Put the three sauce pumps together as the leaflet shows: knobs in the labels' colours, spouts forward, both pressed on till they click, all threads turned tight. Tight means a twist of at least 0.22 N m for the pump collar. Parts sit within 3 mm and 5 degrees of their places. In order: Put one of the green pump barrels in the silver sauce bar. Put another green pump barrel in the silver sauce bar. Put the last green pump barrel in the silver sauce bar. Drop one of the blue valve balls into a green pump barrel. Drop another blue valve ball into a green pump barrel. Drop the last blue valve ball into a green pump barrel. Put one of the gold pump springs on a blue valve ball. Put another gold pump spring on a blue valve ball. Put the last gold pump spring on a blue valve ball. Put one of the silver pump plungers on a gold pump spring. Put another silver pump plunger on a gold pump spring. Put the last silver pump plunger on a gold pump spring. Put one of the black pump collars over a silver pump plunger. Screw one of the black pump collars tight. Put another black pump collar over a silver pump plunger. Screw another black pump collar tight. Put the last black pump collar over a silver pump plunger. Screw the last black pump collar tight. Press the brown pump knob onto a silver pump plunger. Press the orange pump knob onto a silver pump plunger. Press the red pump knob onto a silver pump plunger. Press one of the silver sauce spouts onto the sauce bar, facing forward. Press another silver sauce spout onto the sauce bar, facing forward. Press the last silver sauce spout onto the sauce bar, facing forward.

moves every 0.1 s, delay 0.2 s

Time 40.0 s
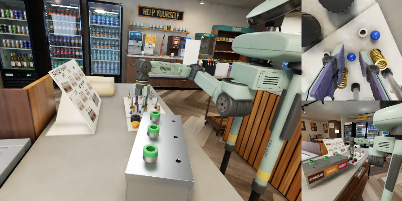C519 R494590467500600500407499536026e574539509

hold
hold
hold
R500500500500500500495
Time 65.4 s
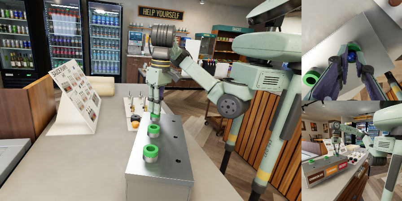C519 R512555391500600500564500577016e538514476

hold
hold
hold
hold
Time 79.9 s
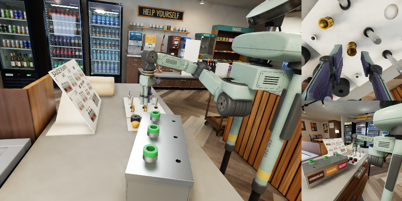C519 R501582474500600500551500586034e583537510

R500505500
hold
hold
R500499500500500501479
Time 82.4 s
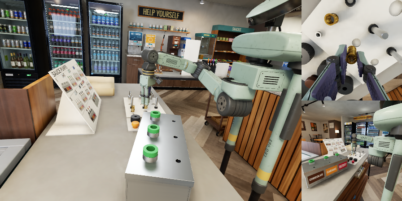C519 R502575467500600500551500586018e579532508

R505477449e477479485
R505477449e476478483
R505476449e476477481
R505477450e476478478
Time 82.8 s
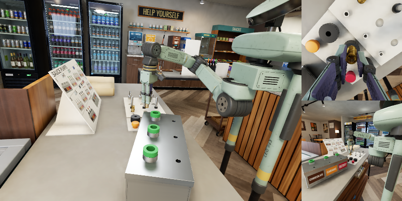C519 R504566446500600501551500586018e570522502

R505477450e474480476
R505477449e467490476
R505476449e466491473
R505478451e466493471
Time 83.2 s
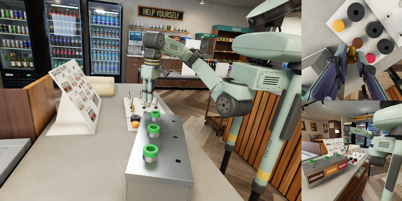C519 R505556425500600501551500586018e558514493

R505479450e466493467
R505485448e468492464
R505492446e466498461
R505497446e468498459
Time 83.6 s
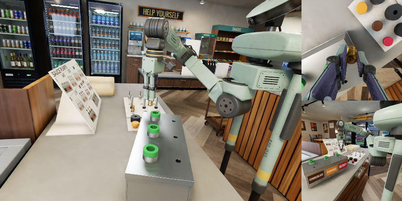C519 R507546403500600500551500586017e543511479

R505499445e468502456
R505500446e471504456
R505501448
R504502458
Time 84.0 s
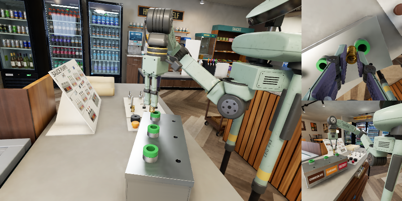C519 R509545380500600501551499586017e529511461

R503503470e489502474
R501502485e492506487
R500501496
hold
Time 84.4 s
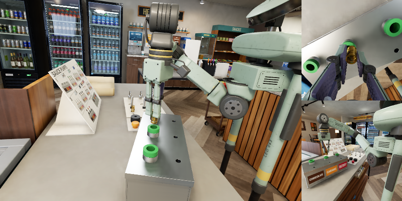C519 R510546364500600501551500586017e524512449

hold
R500502501
R500504501501500499500
R500506500
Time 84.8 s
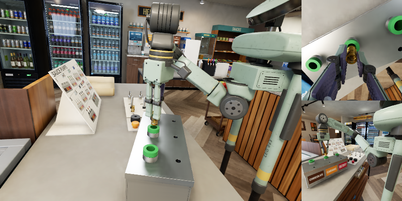C519 R510546364500600500551500586017e524512449

R500506500
R500506500
R500505500
R500504500
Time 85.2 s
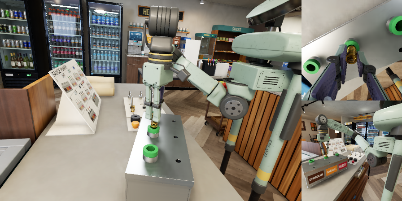C519 R510548364500600501551499586017e523513449

hold
hold
R500501500
R500500500
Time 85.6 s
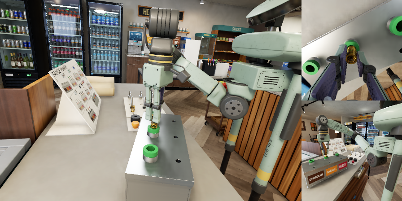C519 R510549364500600501551499586018e523513449

R499500500
R498501500
R499501499
R501501498
R502501499
hold
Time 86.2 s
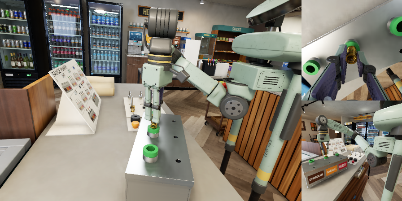C519 R510549364500600501551499586017e523513449

R501500502
R501500502
R500500502
R499500502
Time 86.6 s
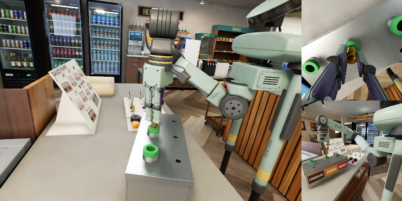C519 R510549364500600501551499586017e523513450

R498500501
hold
R499500499
R499500499
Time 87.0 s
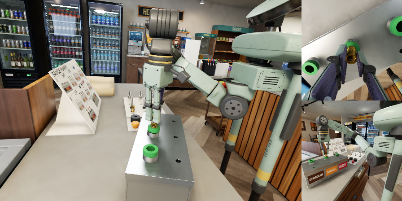C519 R510549365501600501551499586017e523514450

R500500499
R501500500
R501501500
R501502500
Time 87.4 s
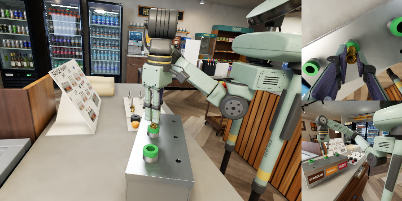C519 R510549364500600501551499586017e523513449

hold
hold
hold
R500505500
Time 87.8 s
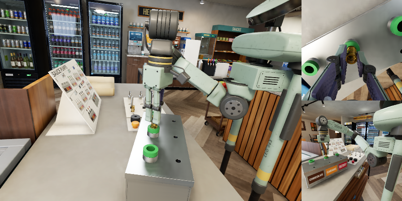C519 R510550364500600501551499586017e523514450

R500510500
R500513500
R500511500500500500511
R500507500
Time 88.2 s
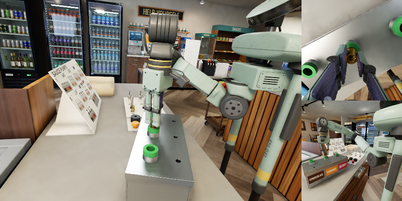C519 R510553364500600501551499586017e522515450

hold
hold
hold
hold
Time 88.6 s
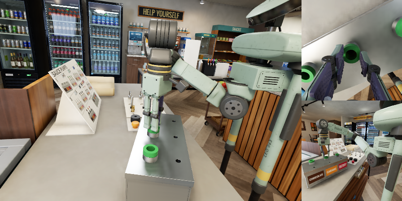C519 R510555364500600501551499586029e522516450

R497494509
R494490521500500500505e508497518
R490492535
R488497545
R486500550
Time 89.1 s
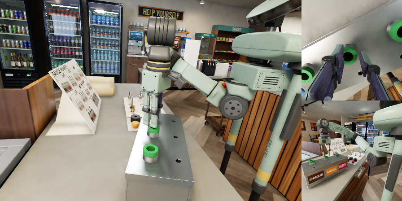C519 R508552370500600501551499586030e525516457

R486500553
R486500552500500500500e519512539
R486502552e522509537
R487506551e528500534
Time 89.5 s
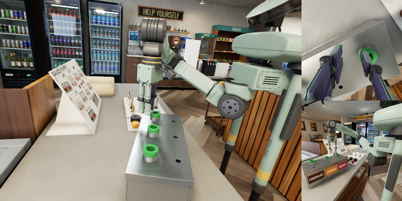C519 R503552391500600500551500586034e532522474

R486510552e529502533
R486511551e526507529
R486512550e528503526
R486512550e528502524
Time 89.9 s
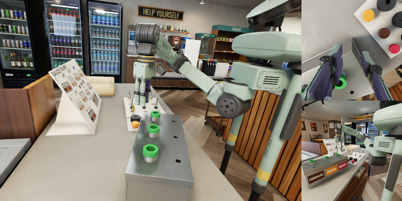C519 R498555413500600500551500586034e543524488

R486512550e524507521
R486513551e524506519
R486513551e526500516
R486511551e522503514
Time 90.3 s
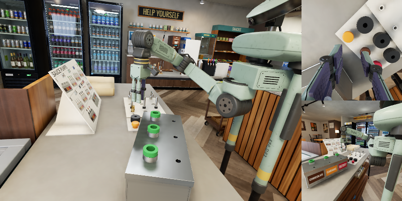C519 R492560434500600500551500586034e554526497

R486511550e517510513
R486513550500500501500e512513511
R488512547e511510509
R490509537e510500505
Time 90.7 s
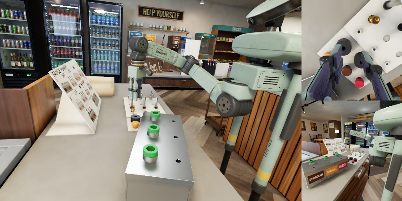C519 R487565456500600500551500586034e562529502

R493506527e509491501
R496503514e505491499
hold
hold
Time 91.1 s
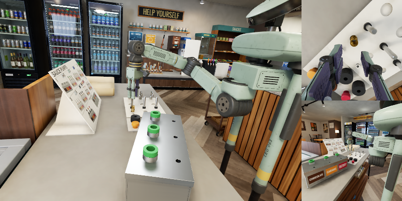C519 R484569471500600499551500586034e566528503

hold
R500513499
R499526499
R499535499
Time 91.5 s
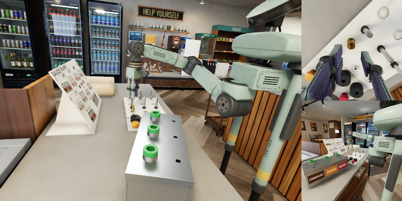C519 R483569471500600500551500586034e566529503

R500535500e501515505
R500525500e501509503
R500513500
R500504500
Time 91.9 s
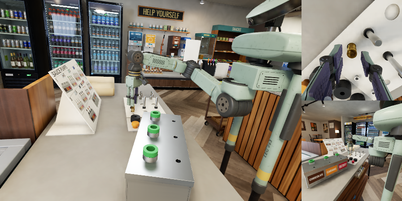C519 R483583471500600500551500586034e566535505

hold
R500500500
R500500500500500500479
hold
hold
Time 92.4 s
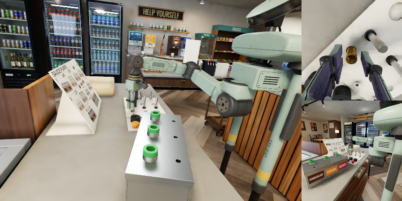C519 R483585471500600500551500586034e566536506

hold
hold
hold
hold
